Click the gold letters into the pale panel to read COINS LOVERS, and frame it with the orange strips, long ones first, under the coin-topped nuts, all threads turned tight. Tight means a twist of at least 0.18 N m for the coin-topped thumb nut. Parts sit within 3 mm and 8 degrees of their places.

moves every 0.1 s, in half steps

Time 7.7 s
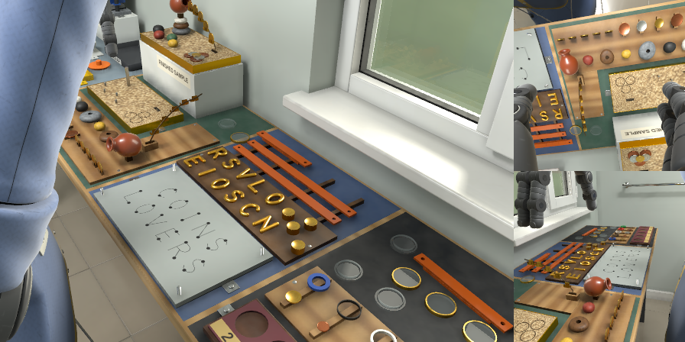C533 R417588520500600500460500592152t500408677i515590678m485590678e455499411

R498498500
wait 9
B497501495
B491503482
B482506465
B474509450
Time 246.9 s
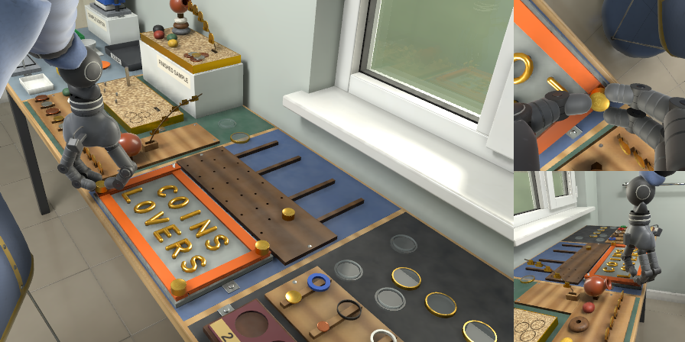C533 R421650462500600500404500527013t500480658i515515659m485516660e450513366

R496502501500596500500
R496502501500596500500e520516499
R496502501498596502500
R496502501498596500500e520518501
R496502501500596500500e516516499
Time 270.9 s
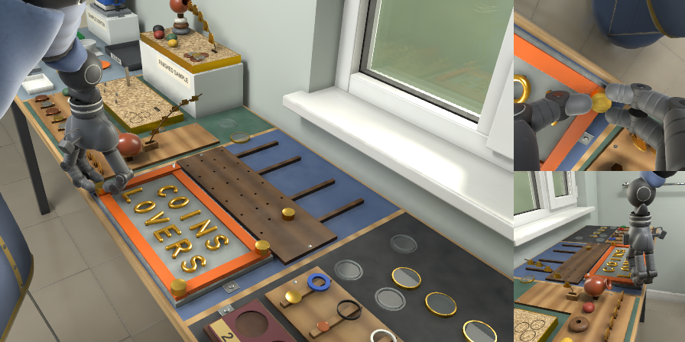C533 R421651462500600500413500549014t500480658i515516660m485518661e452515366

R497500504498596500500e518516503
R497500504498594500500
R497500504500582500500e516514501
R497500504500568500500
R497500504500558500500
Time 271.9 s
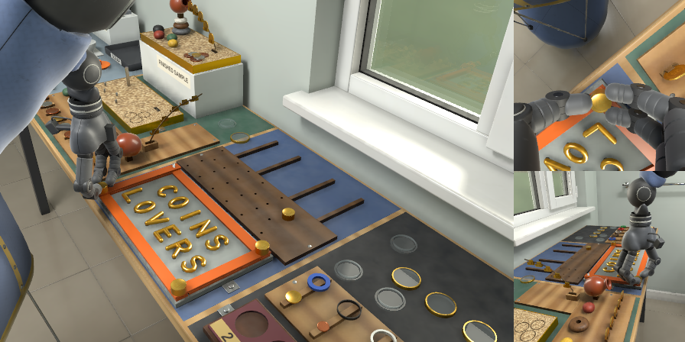C533 R420651462499600500518500598014t500480658i515516660m485518661e458521366

R500500502500554500500
R500500502500550500500
R500500502500532500500e504504499
hold
R500500502500502500500
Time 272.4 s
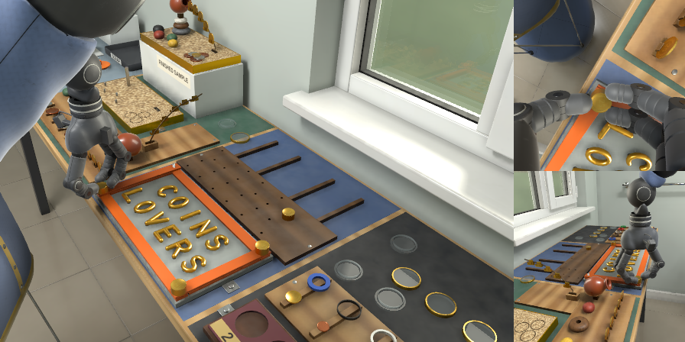C533 R420651462499600500546501589014t500480658i515516660m485518661e460522366

hold
Rt500510496i500490494m500488492
Rt500504499i500496498m500495498
R500500502500496500500t500499500i500501500m500501500
Rt500498500i500502500m500502500
R500500502500492500500t500497500i500504500m500504500
R500500502500466500500t500497500i500504500m500504500
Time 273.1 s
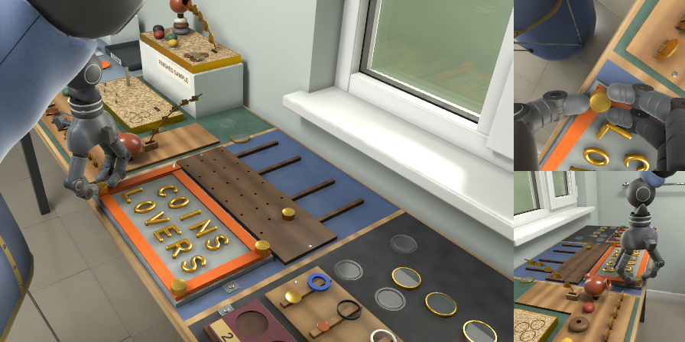C533 R421651462499600500543501590019t500478658i515518660m485520661e460522366

R500498502500436500500t500497500
R498498502500418500500m500502500e486486498
R498498502500410500500t500500499i500503500
R498498502500408500500t500501500e484484497
R500498502502408500500m500500499
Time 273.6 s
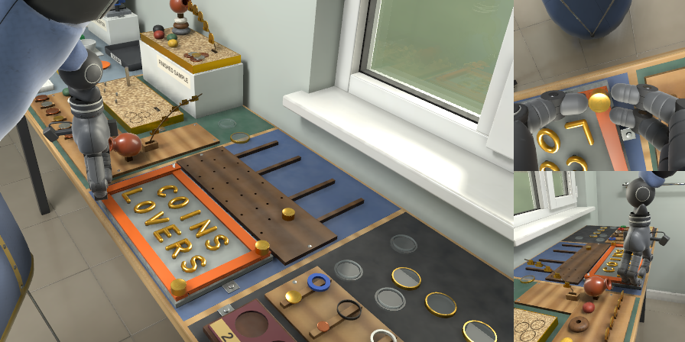C533 R421651462499600499463500593025t500476658i515523661m485523661e456519366

R500500502502408500500e486488498
R500500502500410500500
R498498502500410500500
R497498504500412500500e486488498
R500498502500442500500
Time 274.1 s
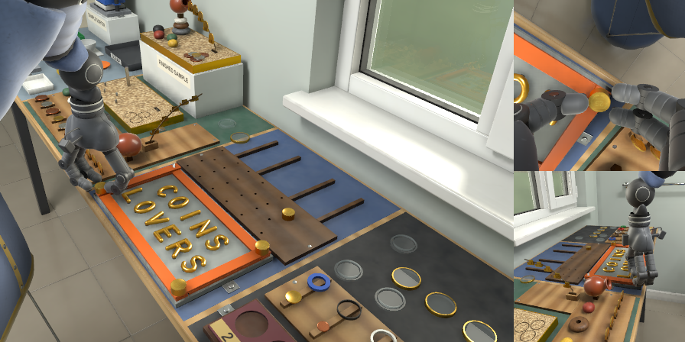C533 R421651462499600499407499536024t500476658i515523661m485523660e453516366

R498498502
hold
hold
R500498502500502498500i500496499m500497500
R500498502500504498500i500494499m500495500
R498500502500504500500
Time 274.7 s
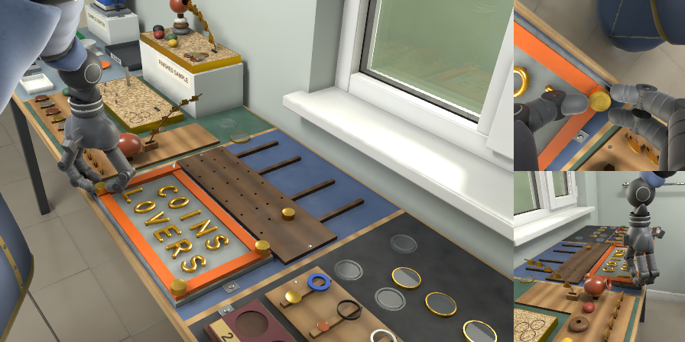C533 R421651462500600500406500534022t500476658i515520660m485521660e452515366

R498500502500508500500i500495500m500495500
R500498500500520500500i500495500m500495500
R500498500500534500500i500500501m500495500
R500498500500546500500t500501500i500499499m500500499e509506497
R500500500500550500500t500506497i500495497m500496497
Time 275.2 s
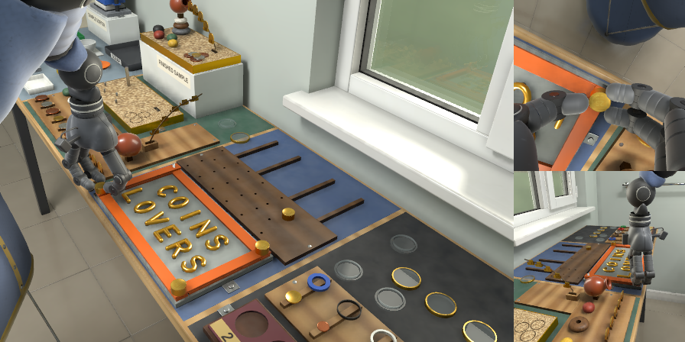C533 R421651462499600500416500555018t500476658i515517661m485517661e453516366

R500500502500552500500t500511495i500490495m500491495
R500498502500552500500t500514493i500487494m500488494
R500498502498550500500t500512494m500488494e506504501
R500500502498550500500t500513494i500486493m500486494
R500500502498552498500
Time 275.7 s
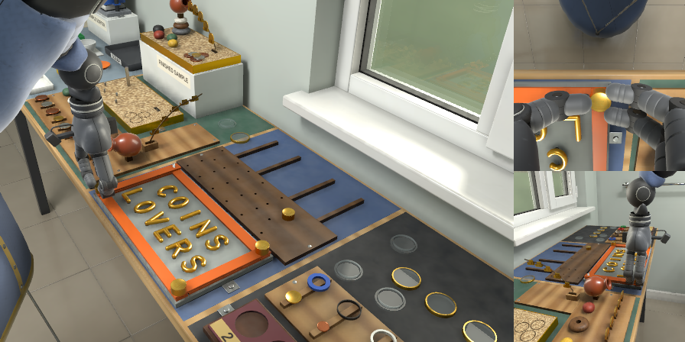C533 R421651462499600500451500587014t500480657i515516661m485516660e455518366

R500500500500552498500
R500500500500552500500m500486493e509508495
R500500500500552500500
R500500500500552500500
R500500500498552500500
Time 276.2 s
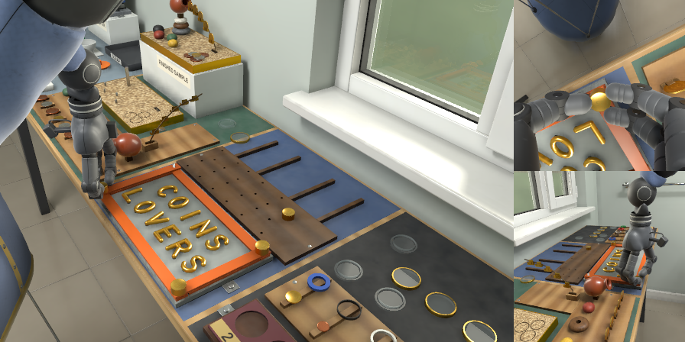C533 R421651462500600500497500600014t500480658i515516661m485516661e458520366

R500500500498552500500e508508501
R500500500500552500500
R500500500500552500500
R500500500500548500500e506506501
R500500500498530500500
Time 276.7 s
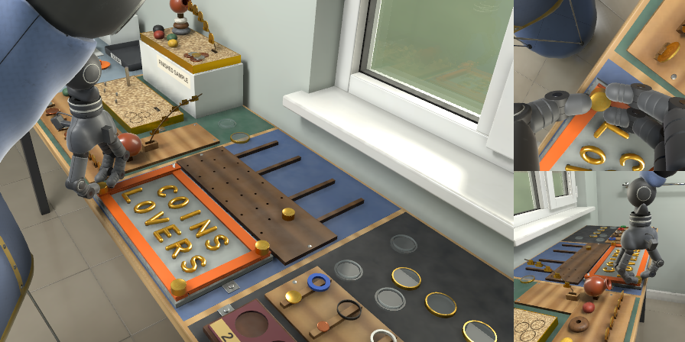C533 R421651462500600500542500591014t500480658i515516661m485516661e460522366

hold
R500500500500502500500
hold
R498498502
hold
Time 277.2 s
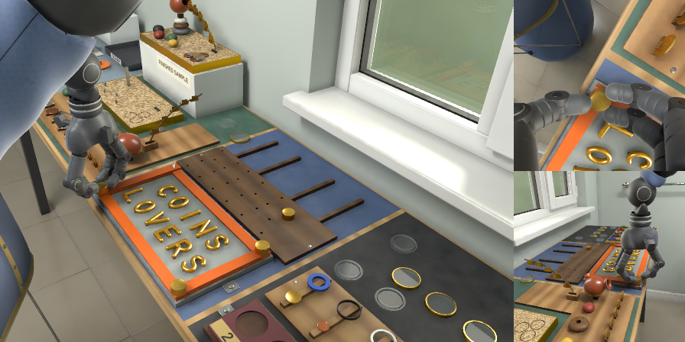C533 R421651462500600500547500588014t500480658i515516661m485516661e459522366

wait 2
R500500500500498500500t500511494i500488493m500488493
R500500500500496500500t500505498i500495498m500495498
R500500500500496500500t500499500i500501500m500501500
R500500500498490500500t500498500i500502500m500502500
R500502500498458500500t500497500i500503500m500504500
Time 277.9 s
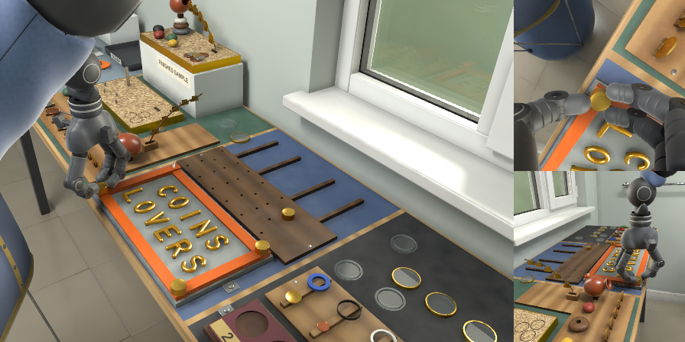C533 R421651462500600500543500590016t500478658i515517661m485517661e459522366

R500500500500424500500t500496500i500504500m500504500e490492496
R500498500500408500500t500496500i500506499m500505499
R498498502500404500500t500499500i500504499e486486498
R497500504500402500500t500501501
R499498504500402500500e486486498
